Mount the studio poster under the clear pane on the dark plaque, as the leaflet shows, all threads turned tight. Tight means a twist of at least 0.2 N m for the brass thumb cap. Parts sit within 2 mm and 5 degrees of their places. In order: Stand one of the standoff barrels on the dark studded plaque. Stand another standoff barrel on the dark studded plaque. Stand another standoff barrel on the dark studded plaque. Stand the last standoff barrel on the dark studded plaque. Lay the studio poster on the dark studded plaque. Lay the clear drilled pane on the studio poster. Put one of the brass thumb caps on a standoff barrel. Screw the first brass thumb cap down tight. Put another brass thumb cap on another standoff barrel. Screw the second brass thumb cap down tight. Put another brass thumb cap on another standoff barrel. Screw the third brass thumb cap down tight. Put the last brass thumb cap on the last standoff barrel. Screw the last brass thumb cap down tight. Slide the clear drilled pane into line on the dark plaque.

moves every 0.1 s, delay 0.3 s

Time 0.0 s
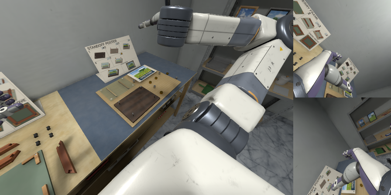C547 R509522372442527577578491562096t515488623i521606624m504606625r487607622l472604602e596526330 L411549292542493590590490457096t515512623i521394624m504394625r487393622l472396602e420627204 E454548

hold
B500497500
B500490500
B500480500
B500470500
B500460500
B500451501
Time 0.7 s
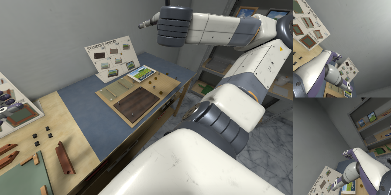C547 R510522373442527577578491562096t515488623i521606624m504606625r487607622l472604602e597526331 L412549292542493590590490457096t515512623i521394624m504394625r487393622l472396602e420627205 E454548

B500445501
B500439500
B500435500
B500431501
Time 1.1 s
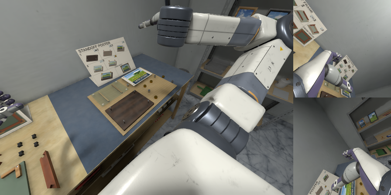C548 R509523375443527578579491561096t515488623i521606624m504606625r487607622l472604602e594527331 L411551295543493590590490457096t515512623i521394624m504394625r487393622l472396602e417628206 E454548

B500430501
B499429500
B499431500
B500434501
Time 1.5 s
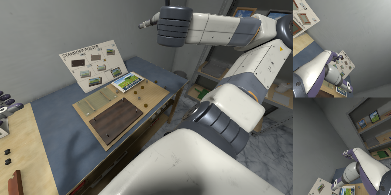C548 R508525375443527577578491561096t515488623i521606624m504606625r487607622l472604602e592529331 L409552295543493590590490457096t515512623i521394624m504394625r487393622l472396602e415630205 E454548

B500439501
B500445500
B500452500
B500459500
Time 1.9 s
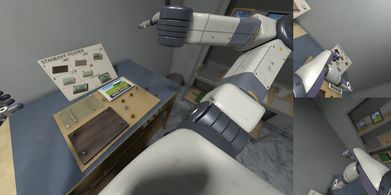C548 R509527372442527577578491562096t515488623i521606624m504606625r487607622l472604602e594531328 L411554292542493590590490457096t515512623i521394624m504394625r487393622l472396602e417632202 E454548

B500468500
B500478500
B500488500
hold
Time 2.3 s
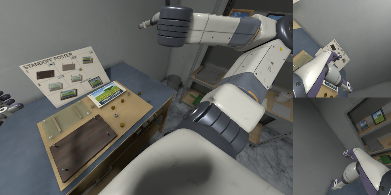C548 R507520375443527577579491561096t515488623i521606624m504606625r487607622l472604602e592525332 L409548295543494590590490457096t515512623i521394624m504394625r487393622l472396602e415625207 E454548

hold
hold
hold
hold
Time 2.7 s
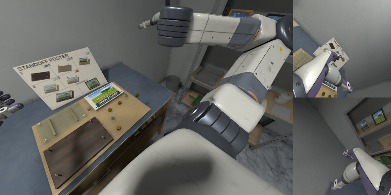C548 R508521373442527577578491562096t515488623i521606624m504606625r487607622l472604602e595525331 L410548292542493591590490458096t515512623i521394624m504394625r487393622l472396602e419626204 E454548

hold
R500495500e500495500 L500495500e500495500
R499486499e500487500 L499487499e500487500
R500479500e500479500 L500479500e500480501
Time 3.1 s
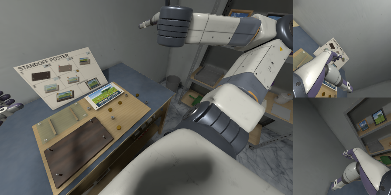C548 R509521373442527577578491562096t515488623i521606624m504606625r487607622l472604602e596525331 L411548292542493591590490458096t515512623i521394624m504394625r487393622l472396602e420626205 E454548

R500478500e500477500 L500478500e500477500
R501481500e500481500 L501481500e501480498
R500489500e500489501 L500489500e501488498
hold
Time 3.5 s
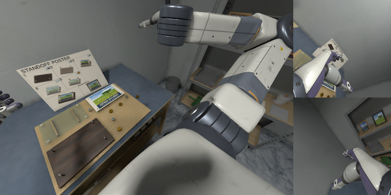C549 R508523373443527577578491561096t515488623i521606624m504606625r487607622l472604602e595528331 L410550293543493590590490457096t515512623i521394624m504394625r487393622l472396602e418629206 E454548

hold
hold
hold
hold
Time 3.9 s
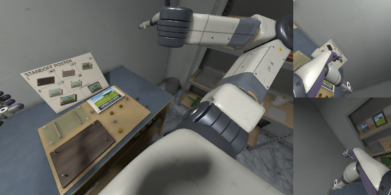C547 R511524370443527578579491561096t515488623i521606624m504606625r487607622l472604602e597528327 L412551290543493590589490457096t515512623i521394624m504394625r487393622l472396602e420629202 E454548

E504501
E524506
E554514
E585523
E602527
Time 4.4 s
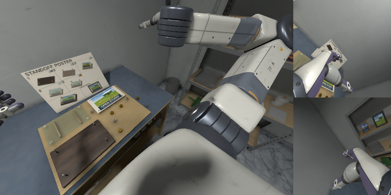C548 R506522372442527577578491562096t515488623i521606624m504606625r487607622l472604602e594526331 L409549291542493591590490458096t515512623i521394624m504394625r487393622l472396602e418627204 E454548

E599526
E575520
hold
hold
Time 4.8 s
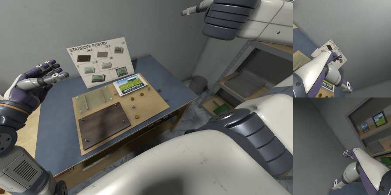C553 R547521367466527590592491537096t515488623i521606624m504606625r487607622l472604602e619525303 L430548318566493575574490434096t515512623i521394624m504394625r487393622l472396602e414626231 E473553

hold
hold
hold
hold
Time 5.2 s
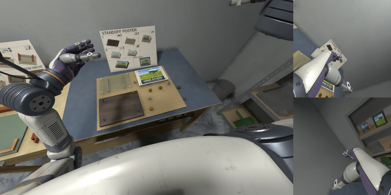C556 R580521351490527596599491512096t515488623i521606624m504606625r487607622l472604602e632526270 L454549333583493556555490417096t515512623i521394624m504394625r487393622l472396602e416626254 E485556

hold
Rm500499500
Ri498500500m500485500r500492501l500499501
Ri496500500m500453485r500462496l502480507
Ri495500500m501444465r502437471l505448499
Rm502456453r502445450l507437472
Ri498500500m502481463r502471451l505457453
Rr501494471l502484460
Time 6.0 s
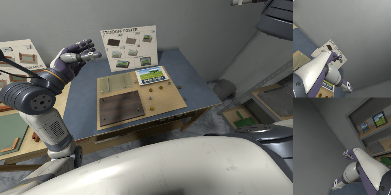C556 R580521351491527596599491512094t515488623i519606624m504588624r487595623l472600604e633526270 L454549333583493555554490417096t515512623i521394624m504394625r487393622l472396602e416626254 E485556

Rl500500480
Rr501501497l501500497
R500501500m500500499l501500498
R498503501499499501500r500501499
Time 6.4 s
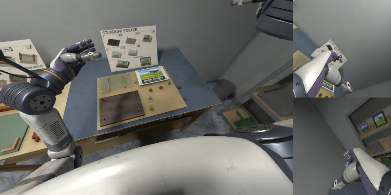C556 R580521351491527596599491512072t515488623i516605624m506544576r489540570l478538566e633526270 L454549333583493555554490417096t515512623i521394624m504394625r487393622l472396602e416626254 E485556

R496508503497497503500r500500499
R492514505495495506500e501505502
R488521507493493509500l500501499e502506502
R484526508491491512500e502508503
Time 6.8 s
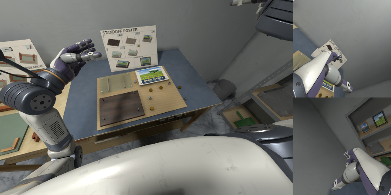C556 R580522351491527596599491512072t515488623i516605624m506544574r490540567l479538561e633526270 L454549333583493555554490417096t515512623i521394624m504394625r487393622l472396602e416626254 E485556

R480531507489489515500e502512504
R474535505487488519500e503515506
R468538503485487523500e503516507
R463540500483486526500e503518507
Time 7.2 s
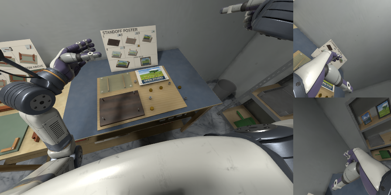C556 R575530353479534592598504521072t515488623i516605624m506544574r490540566l479539560e633528271 L454549333583493555554490417096t515512623i521394624m504394625r487393622l472396602e416626254 E485556

R457539495481485530500e503521507
R451536490479485535500e504526508
R447531484477486539500e502527509
R445523480476488542500e501528509
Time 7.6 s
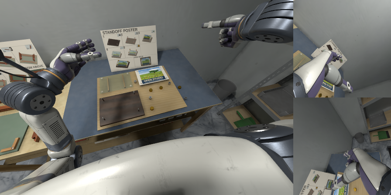C556 R562545354453540579587537533072t515488623i516605624m506544574r490540566l479539560e634534273 L454549333583493555554490417096t515512623i521394624m504394625r487393622l472396602e416626254 E485556

R444512477473489545500e500530509
R445501476471491548500e500532509
R450489477468493551500
R456478481465496553500e497534509
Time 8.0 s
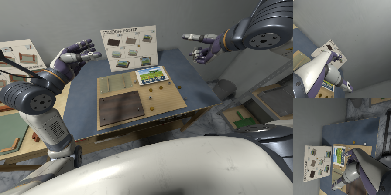C556 R541557347422527557549583528072t515488623i516605624m506544574r490540566l479539560e635543276 L454549333583493555554490417096t515512623i521394624m504394625r487393622l472396602e416626254 E485556

R466470488462499553500e496534508
R476464497459501554500e495534507
R487463508456503554500e492538508
R498466520454505552500e490537508 L500500500
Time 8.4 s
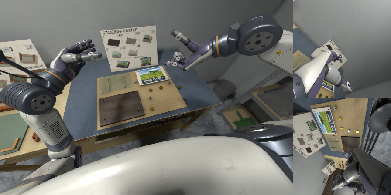C556 R523550335411490545483598489072t515488623i516606624m506544574r490540566l479539560e637552278 L457546329583493556555490417096t515512623i521394624m504394625r487393622l472396602e420623250 E485556

R507474530451507550500e489538507
R514486538450508547500e488537506
R518501545447508545500
R519517547447509542500
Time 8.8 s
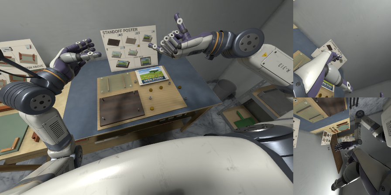C556 R515537341433464565426541447072t515488623i516606624m506544574r490540566l479539560e632567283 L454549333583493555554490417096t515512623i521394624m504394625r487393622l472396602e416626254 E485556

R518533546446509539500e485534503
R514548541444509535500e484534502
R509560533444508531500
R503568524446507527500
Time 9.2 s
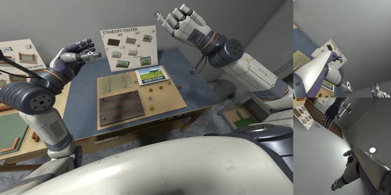C556 R522537359459488590421455458072t515488623i516606624m506544574r490540566l479539560e627580285 L454549333583493555554490417096t515512623i521394624m504394625r487393622l472396602e416626254 E485556

R497571513448506524500e484527500
R491571502450504520500e483525500
R486570491451503517500e484523500
R484564483455502513500e486519500
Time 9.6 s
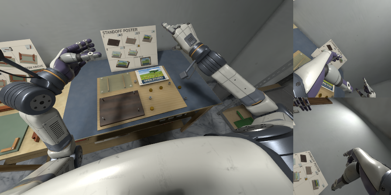C556 R527561372463540584451415519072t515488623i516606624m506544574r490540566l479539560e621592285 L454549333583493555554490417096t515512623i521394624m504394625r487393622l472396602e416626254 E485556

R482558477458501510500e486517500
R482550473462499508500e487515500
R482542470466498506500e489513499
R484534470471498505500e490511499
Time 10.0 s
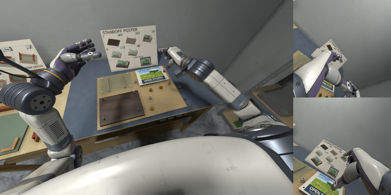C556 R521590369451574546472437572072t515488623i516605624m506544574r490540566l479539560e615601285 L454549333583493555554490417096t515512623i521394624m504394625r487393622l472396602e416626254 E485556

R486527472475498503500e491509500
R489522476479498502500e493508500
R491516480483497502500e494506500
R493511485488498501500e496504500
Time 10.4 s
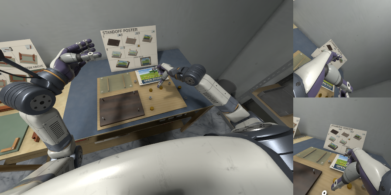C556 R514608356443582507475475594072t515488623i516606624m506544574r490540566l479539560e610607284 L454549333583493555554490417096t515512623i521394624m504394625r487393622l472396602e416626254 E485556

R496506490493498500500e497503500
R498502495497499500500e499501501
hold
R500500500
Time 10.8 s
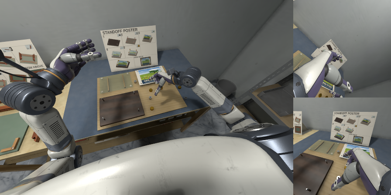C556 R510615346441579486473497596072t515488623i516606624m506544574r490540566l479539560e608610284 L454549333583493555554490417096t515512623i521394624m504394625r487393622l472396602e416626254 E485556

hold
hold
R500509500t500508502i499493502
R499519500t500512501i499489501
R498531500t500512501i500489501
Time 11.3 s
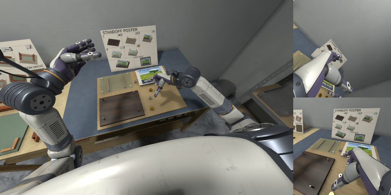C556 R510615345441579483472500596072t515488623i516606624m506544574r490540566l479539560e608610284 L454549333583493555554490417096t515512623i521394624m504394625r487393622l472396602e416626254 E485556

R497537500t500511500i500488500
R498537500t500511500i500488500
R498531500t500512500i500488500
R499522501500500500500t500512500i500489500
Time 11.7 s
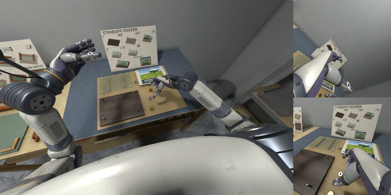C556 R509624345441579483472500596054t515500625i515594625m506544574r490540566l479539560e607612282 L454549333583493555554490417096t515512623i521394624m504394625r487393622l472396602e416626254 E485556

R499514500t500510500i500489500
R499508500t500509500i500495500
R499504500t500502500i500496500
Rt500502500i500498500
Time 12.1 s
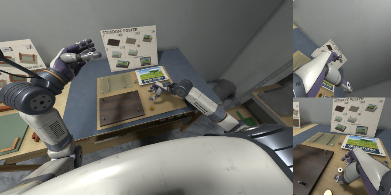C556 R508635345441579483472500596033t515513625i515579625m506544574r490540566l479539560e606615277 L454549333583493555554490417096t515512623i521394624m504394625r487393622l472396602e416626254 E485556

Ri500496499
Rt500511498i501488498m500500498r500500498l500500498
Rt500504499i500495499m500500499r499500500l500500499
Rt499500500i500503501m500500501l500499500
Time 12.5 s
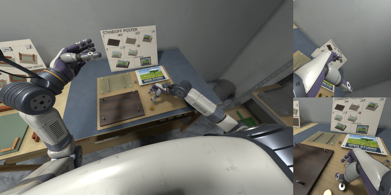C556 R508637345441579483472500596026t515518625i515574625m506544574r490540566l479539560e605615276 L454549333583493555554490417096t515512623i521394624m504394625r487393622l472396602e416626254 E485556

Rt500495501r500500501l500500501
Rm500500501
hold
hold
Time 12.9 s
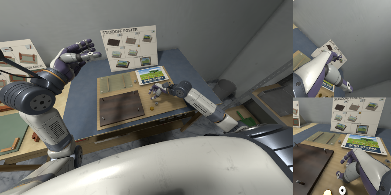C556 R508636345441579483472500596020t515523624i515571625m506543574r490540566l478539559e605615276 L454549333583493555554490417096t515512623i521394624m504394625r487393622l472396602e416626254 E485556

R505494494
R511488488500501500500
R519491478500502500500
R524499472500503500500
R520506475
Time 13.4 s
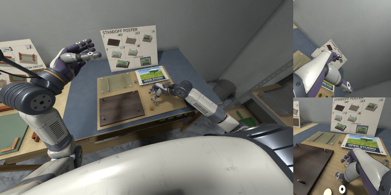C556 R509635344441579483472500596023t515520625i515573626m506543574r490540566l478539559e606615276 L454549333583493555554490417096t515512623i521394624m504394625r487393622l472396602e416626254 E485556

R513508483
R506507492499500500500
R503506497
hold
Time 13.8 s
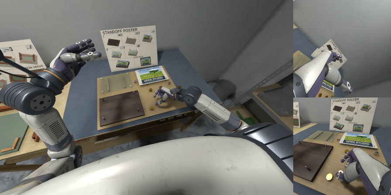C556 R517635335440579485475499597023t515520625i515574626m506543574r490540566l478539559e615610267 L454549333583493555554490417096t515512623i521394624m504394625r487393622l472396602e416626254 E485556

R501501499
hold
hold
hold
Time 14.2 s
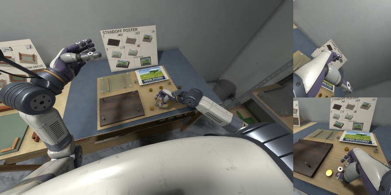C556 R518637333440579484475500597023t515520625i515574626m506543574r490540566l478539559e617608264 L454549333583493555554490417096t515512623i521394624m504394625r487393622l472396602e416626254 E485556

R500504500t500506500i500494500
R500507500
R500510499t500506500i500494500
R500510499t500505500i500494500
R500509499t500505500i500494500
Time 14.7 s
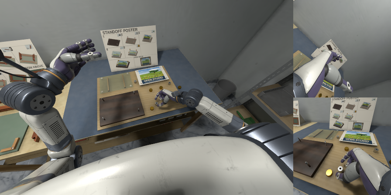C556 R518637333440579484475500597020t515522625i515571626m506543574r490540566l478539559e617608263 L454549333583493555554490417096t515512623i521394624m504394625r487393622l472396602e416626254 E485556

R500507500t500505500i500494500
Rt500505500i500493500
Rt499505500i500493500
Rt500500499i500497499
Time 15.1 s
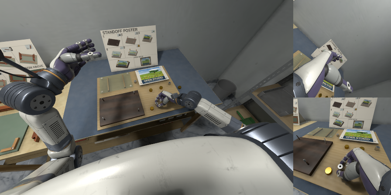C556 R518641333440579484475500597010t515529625i516564626m506543574r490540566l478539559e616609262 L454549333583493555554490417096t515512623i521394624m504394625r487393622l472396602e416626254 E485556

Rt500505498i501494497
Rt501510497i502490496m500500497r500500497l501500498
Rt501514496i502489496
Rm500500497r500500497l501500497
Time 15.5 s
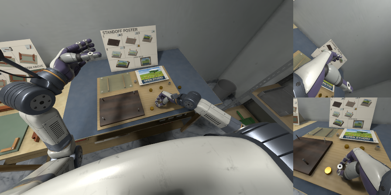C556 R518642333440579484475500597007t515530625i515560626m506543574r490540566l478539559e616609262 L454549333583493555554490417096t515512623i521394624m504394625r487393622l472396602e416626254 E485556

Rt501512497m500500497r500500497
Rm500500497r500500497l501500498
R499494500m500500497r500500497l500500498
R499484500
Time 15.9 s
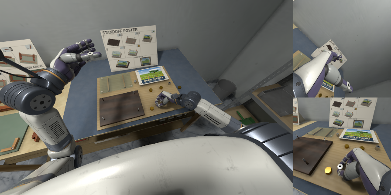C556 R518642333440579484475500597005t515532624i516559625m506544571r490540563l479539557e616609262 L454549333583493555554490417096t515512623i521394624m504394625r487393622l472396602e416626254 E485556

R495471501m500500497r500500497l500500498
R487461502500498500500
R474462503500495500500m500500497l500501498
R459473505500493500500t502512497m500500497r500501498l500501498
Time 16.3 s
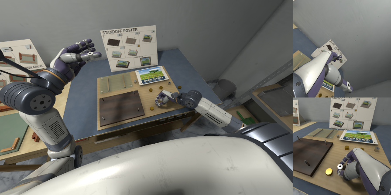C556 R518638333440579484475500597005t515532624i516559625m506544568r490540560l479539555e616609263 L454549333583493555554490417096t515512623i521394624m504394625r487393622l472396602e416626254 E485556

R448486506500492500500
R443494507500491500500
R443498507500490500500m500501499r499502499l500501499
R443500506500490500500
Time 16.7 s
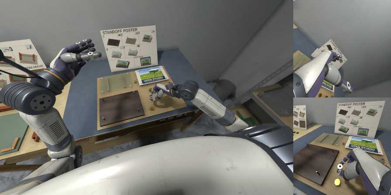C556 R506625334441579481469500595005t515532624i516559625m507544564r491540557l479540552e610612274 L454549333583493555554490417096t515512623i521394624m504394625r487393622l472396602e416626254 E485556

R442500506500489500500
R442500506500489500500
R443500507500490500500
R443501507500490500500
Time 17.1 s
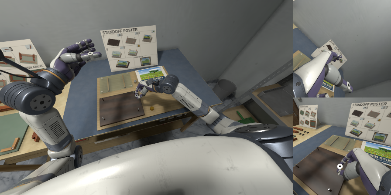C556 R484624336445579473456501590005t515532625i516560625m507545563r490542556l478541551e591620289 L454549333583493555554490417096t515512623i521394624m504394625r487393622l472396602e416626254 E485556

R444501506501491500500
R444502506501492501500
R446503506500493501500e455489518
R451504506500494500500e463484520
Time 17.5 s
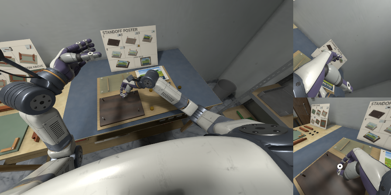C556 R461624339450579464443501582005t515532625i516560625m507545563r490542556l478541551e570620301 L454549333583493555554490417096t515512623i521394624m504394625r487393622l472396602e416626254 E485556

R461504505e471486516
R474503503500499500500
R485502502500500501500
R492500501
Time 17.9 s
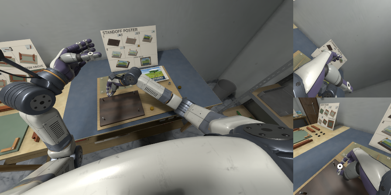C556 R440626341454579460435501576005t515532625i516560625m507545563r490542556l478541551e552616309 L454549333583493555554490417096t515512623i521394624m504394625r487393622l472396602e416626254 E485556

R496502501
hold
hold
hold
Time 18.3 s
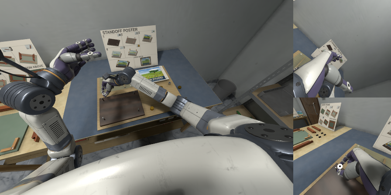C556 R434626342453579460435500576005t515532625i516560625m507545563r490542556l478541551e546614311 L454549333583493555554490417096t515512623i521394624m504394625r487393622l472396602e416626254 E485556

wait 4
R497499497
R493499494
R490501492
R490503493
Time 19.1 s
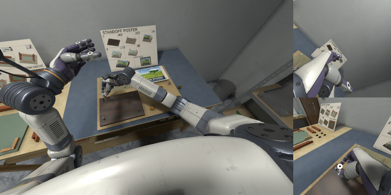C556 R434626342453579460435500576005t515532625i516560625m507545563r490542556l478541551e545614311 L454549333583493555554490417096t515512623i521394624m504394625r487393622l472396602e416626254 E485556

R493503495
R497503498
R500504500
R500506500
